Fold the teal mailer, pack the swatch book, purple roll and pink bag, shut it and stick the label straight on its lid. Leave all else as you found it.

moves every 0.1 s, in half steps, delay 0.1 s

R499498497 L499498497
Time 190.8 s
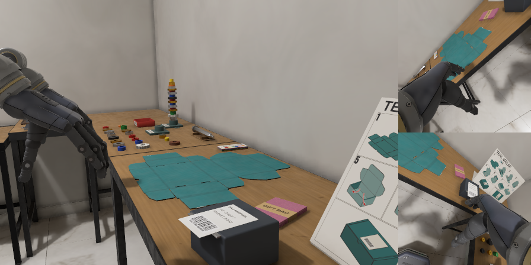C511 R443537378500600500597500523096t515488623i521606624m504606625r487607622l472604602e364539361 L407542470500600500403500477096t515512623i521394624m504394625r487393622l472396602e331547456

R499494497 L499492497
R499480497e500482500 L499480497e500482500
R499464497e500466500 L499464497e499466497
R499452497e500454500 L499452497e500456500
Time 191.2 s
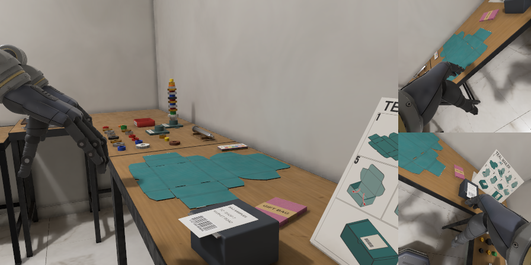C511 R443534378500600500597500523096t515488623i521606624m504606625r487607622l472604602e365538361 L407539470500600500403500477096t515512623i521394624m504394625r487393622l472396602e331545456

R497448497e501452503 L497446497e502452505
R499452497e501454503 L499450497e500454504
R499458497e502458501 L499456497e500458500
R499464497e499462497 L499464497e500464496
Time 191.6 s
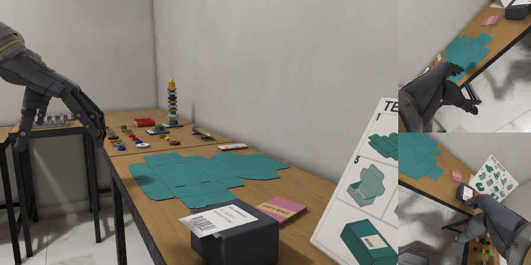C511 R443523377500600500597500523096t515488623i521606624m504606625r487607622l472604602e365527361 L407528470500600500403500477096t515512623i521394624m504394625r487393622l472396602e331535457

R499474497e496472494 L499476497e497474490
hold
hold
L498498499
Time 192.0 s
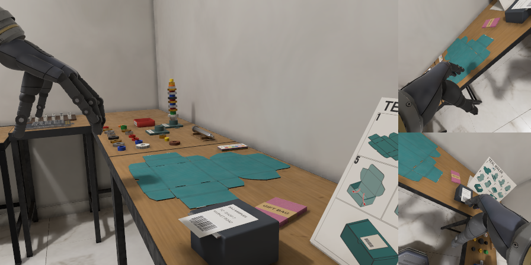C511 R443519377500600500597500523096t515488623i521606624m504606625r487607622l472604602e364521361 L407524470500600500403500477096t515512623i521394624m504394625r487393622l472396602e331529456

hold
hold
B501501500
B503506501
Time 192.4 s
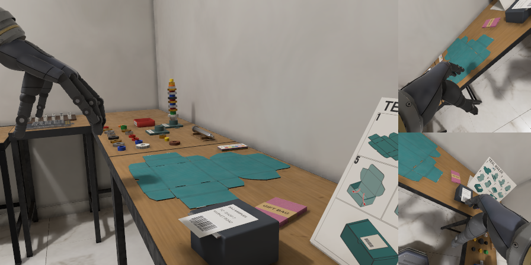C511 R443519378500600500597500523096t515488623i521606624m504606625r487607622l472604602e365521361 L407524471500600500403500477096t515512623i521394624m504394625r487393622l472396602e331529456

R498500499 B507514503
B512522505
B517529507
B520536508
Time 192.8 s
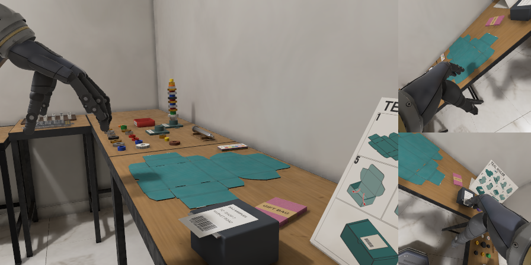C511 R444519386500600500597500524096t515488623i521606624m504606625r487607622l472604602e366522367 L408524478500600500403500476096t515512623i521394624m504394625r487393622l472396602e332529462

B523543509
B526548511
B529552512
B531556512
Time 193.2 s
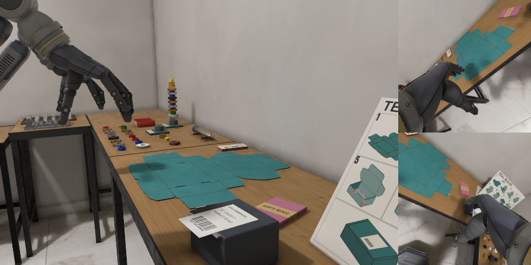C511 R449519411500600500596500527096t515488623i521606624m504606625r487607622l472604602e371522387 L410524502500600500404500473096t515512623i521394624m504394625r487393622l472396602e334529481

B532559513
B532560514
B533560514
B533560513
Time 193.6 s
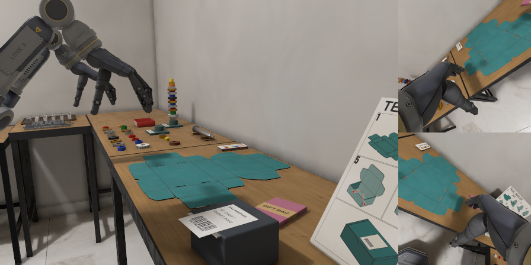C511 R454519444500600500595500531096t515488623i521606624m504606625r487607622l472604602e376522417 L411524534500600500405500469096t515512623i521394624m504394625r487393622l472396602e336529509

B531558513
B530555512
B528551511
B526546510
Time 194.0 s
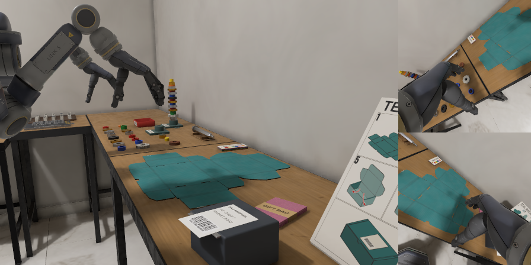C511 R457519472500600500594500534096t515488623i521606624m504606625r487607622l472604602e381522446 L411524561500600500406500466096t515512623i521394624m504394625r487393622l472396602e336529537

B522541509
B519534508
B515527506
B511520505
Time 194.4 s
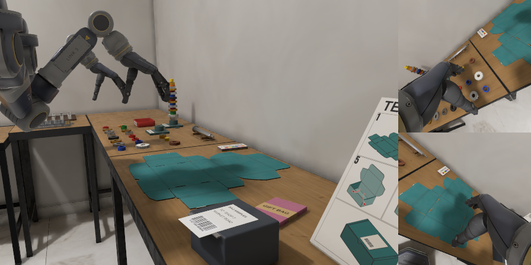C511 R459519498500600500593500537096t515488623i521606624m504606625r487607622l472604602e383522467 L410524584500600499407500463096t515512623i521394624m504394625r487393622l472396602e336529557

B506512503
hold
hold
hold
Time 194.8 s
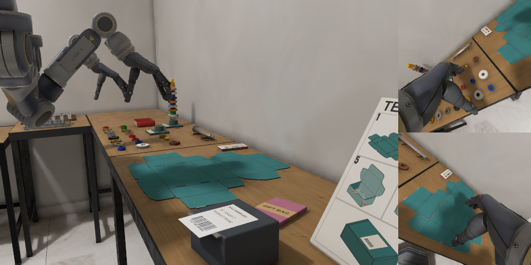C511 R459519503500600500593500537096t515488623i521606624m504606625r487607622l472604602e384522474 L409524589500600500407500462096t515512623i521394624m504394625r487393622l472396602e336529563

hold
hold
hold
Li499500500m500508500r500502501
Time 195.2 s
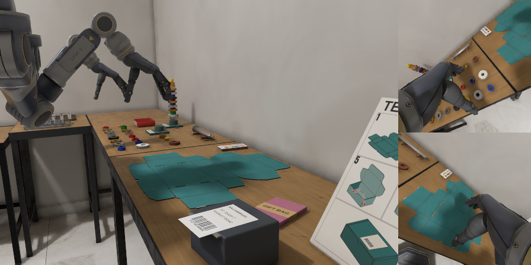C511 R459519503500600500593500537096t515488623i521606624m504606625r487607622l472604602e384522474 L409524589500600500407500462096t515512623i521394624m504394625r487393622l472396602e336529563

Li497500500m500530494r500525500l501510505
Li495500500m501552474r501555484l504540505
Li495500500m502550454r502558458l507562483
L499498497m502528458r502536447l506550456
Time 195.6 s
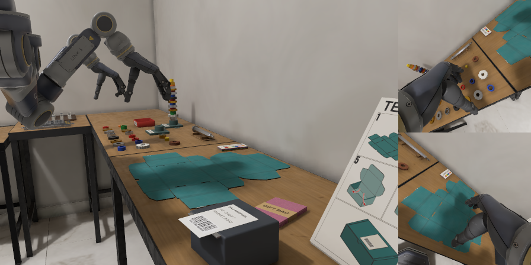C511 R459519503500600500593500537096t515488623i521606624m504606625r487607622l472604602e384522474 L409524589500600500407500462079t515512623i517395624m505440608r488438613l475425609e336529563

Lr501511464l503522457
Lr501501486l500501478
Lr500499497l500499494
Lr500500498l501500498
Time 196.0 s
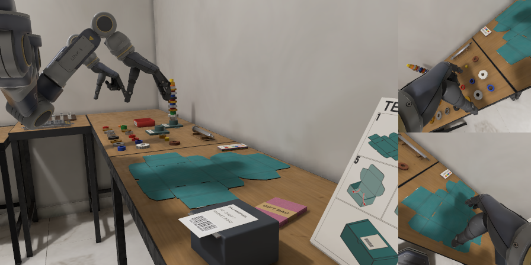C511 R459519503500600500593500537096t515488623i521606624m504606625r487607622l472604602e384522474 L409524589500600500407500462072t515512623i515395624m506456575r490460567l479461563e336529563

Ll501500498
hold
Ll500500498
Ri499500500m500496500
Ri497500500m500476497r500484501l500495502
Ri496500500m501450480r500456492l502471507
Ri495500500m502446456r502439465l506443491
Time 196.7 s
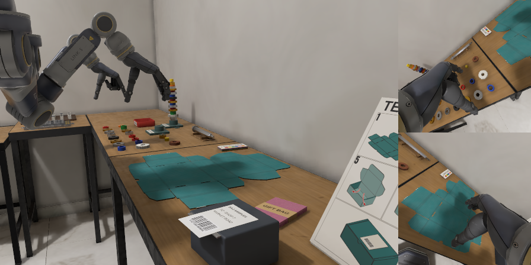C511 R459519503500600500593500537094t515488623i519606624m504589624r487595623l472600604e384522474 L409524589500600500407500462072t515512623i515395624m506456575r490460566l479461560e336529563

Rm502468457r503454448l507443463
Rm501489475r502481459l504470455
Rl500494469
Rm500499495l500500490
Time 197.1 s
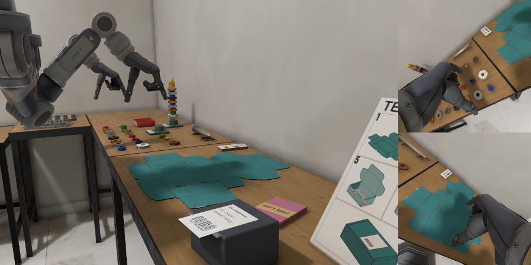C511 R459519503500600500593500537072t515488623i515605624m506544578r490540571l478538567e384522474 L409524589500600500407500462072t515512623i515395624m506456575r490460566l479461560e336529563

Rm500500496r500501496l501500496
hold
Rr500500498
Rl500500499
hold
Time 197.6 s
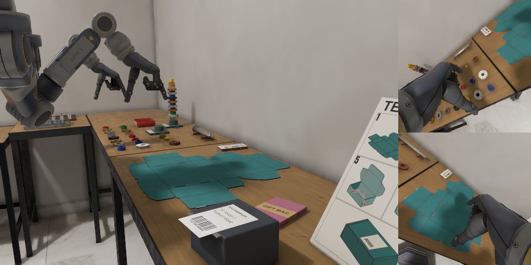C511 R459519503500600500593500537072t515488623i515605624m506544574r490540566l479539560e384522474 L409524589500600500407500462072t515512623i515395624m506456575r490460566l479461560e336529563

hold
R499498497
R502494501503498499500
R505486504505496498500e512500502
R507478509508494495500e520502503
R510472514509492493500e528504504
R513462518510488491500e534502506
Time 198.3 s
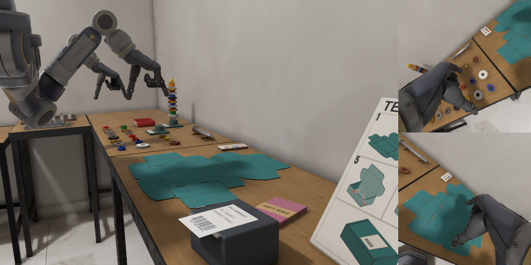C511 R460516505502600503592497540072t515488623i515605624m506544574r490540566l479539560e386522474 L409524589500600500407500462072t515512623i515395624m506456575r490460566l479461560e336529563

R516454521513486488500e538500506
R517448523516482487500e545502506
R514444525515480484500e552504505
R512440526513476482500e559504501
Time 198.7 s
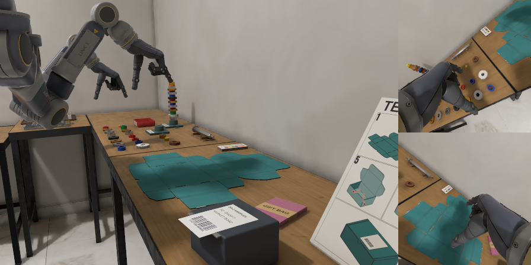C511 R464507510509599513586486549072t515488623i515605624m506544574r490540566l479539560e395522476 L409524589500600500407500462072t515512623i515395624m506456575r490460566l479461560e336529563

R507438526512472479500e567504498
R503440525509470476500e570504495
R498444523505468474500e574504490
R493448523502466473500e579504483
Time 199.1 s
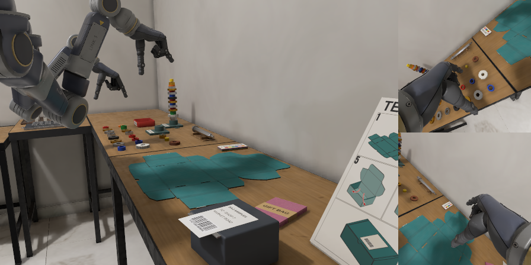C511 R466494517521595524571468563072t515488623i515605624m506544574r490540566l479539560e409523476 L409524589500600500407500462072t515512623i515395624m506456575r490460566l479461560e336529563

R488460521496462471500e582504476
R483476517490460470500e584504470
R479492511483458472500e587502462
R478510507478456473500e585500455
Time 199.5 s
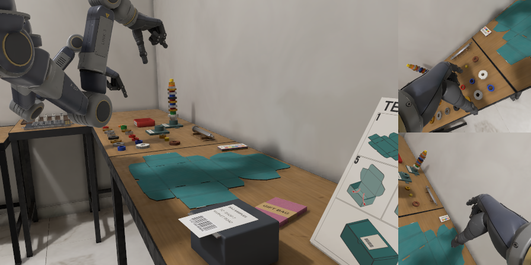C511 R464485522534590528543458580072t515488623i515605624m506544574r490540566l479539560e427523471 L409524589500600500407500462072t515512623i515395624m506456575r490460566l479461560e336529563

R478530500471458474500e585502447
R485552490465462478500e582502437
R493568478463466484500e578502429
R505580465466476489500e571506420
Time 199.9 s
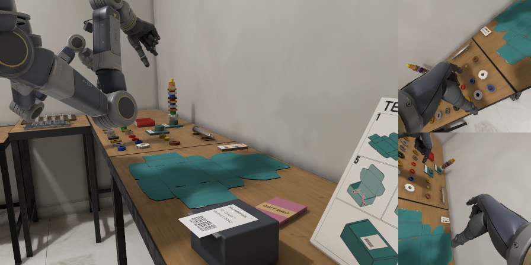C511 R461491523544587521508473596072t515488623i515605624m506544574r490540566l479539560e446523460 L409524589500600500407500462072t515512623i515395624m506456575r490460566l479461560e336529563

R519588456470490495500e561508412
R529590447477506500500e551512406
R535592441486518503500e540516402
R537588437494528504500e528520399
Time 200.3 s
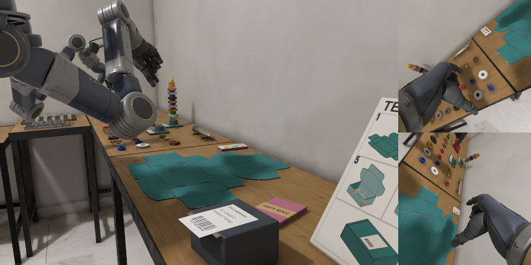C511 R465510513548588504499496600072t515488623i515605624m506544574r490540566l479539560e460525441 L409524589500600500407500462072t515512623i515395624m506456575r490460566l479461560e336529563

R533584436500534506500e516522401
R526578437506536507500e504522405
R516574440510534508500e496522409
R507568443511530511500e488522414
